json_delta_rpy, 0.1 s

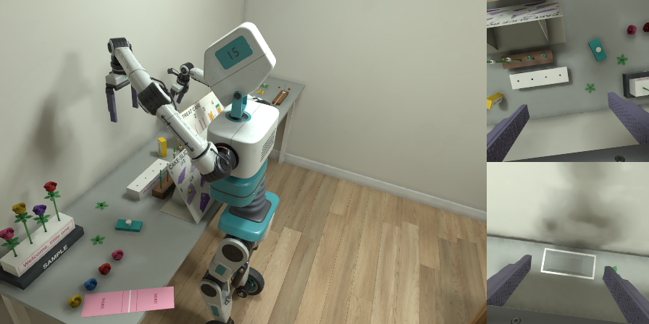R 658 -501 175, 35 0 -94, -2 -100 0, 117. L 498 131 459, 0 0 -100, 0 100 0, 128. Base. Camera -357 1201 1175, 25 -78 -57, -93 -37 10

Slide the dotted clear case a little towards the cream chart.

{"right": {"position": {"x": 0.9, "y": -0.1, "z": -4.6}}}
